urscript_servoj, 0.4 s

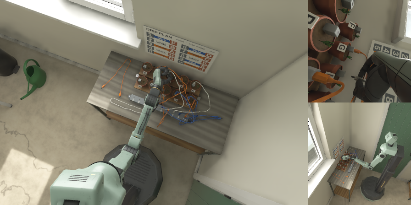R joints 0 11 99 3 -33 -77, 771 -29 176, 75 -56 -35, 62 78 8, 0, tips 23 41 129, 25 67 131, 8 54 76, -13 52 67. Torso joints 625. Base. Camera 231 -148 1519, 22 10 -97, 38 -92 0
servoj([0.0064, 0.1852, 1.7258, 0.0579, -0.5727, -1.3371])
rq_move(255)
set_thumb([0.023, 0.041, 0.129])
set_index([0.025, 0.067, 0.131])
set_middle([0.008, 0.054, 0.076])
set_ring([-0.013, 0.052, 0.067])
set_torso([0.625])
set_base([0.000, 0.000, 0.0000])

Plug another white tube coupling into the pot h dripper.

servoj([0.0092, 0.1963, 1.7069, 0.0661, -0.5648, -1.3440])
set_thumb([0.023, 0.046, 0.127])
set_index([0.026, 0.062, 0.128])
set_middle([0.008, 0.053, 0.076])
set_ring([-0.013, 0.052, 0.068])
set_base([0.000, 0.000, 0.0001])
